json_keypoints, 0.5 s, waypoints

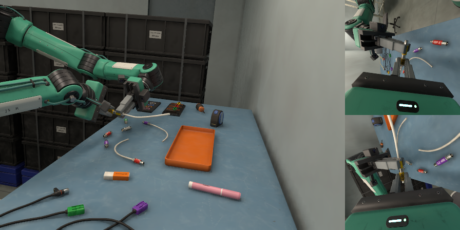R 656 14 102, 23 85 -48, -13 -47 -88, 11. L 698 13 102, -24 -84 -49, 13 47 -87, 11. Camera 996 -800 349, -15 95 -27, 98 18 8
{"right": {"points": [629.1, -87.8, 159.8, 658.5, 21.0, 115.6, 654.4, 6.3, 88.1]}, "left": {"points": [726.2, 113.9, 160.9, 699.8, 20.6, 88.5, 695.6, 5.8, 116.0]}}

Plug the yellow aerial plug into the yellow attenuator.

{"right": {"points": [628.7, -88.1, 160.3, 658.0, 24.4, 122.6, 652.2, 2.7, 82.0]}, "left": {"points": [726.7, 114.2, 161.6, 700.0, 18.2, 94.0, 697.2, 8.7, 111.6]}}
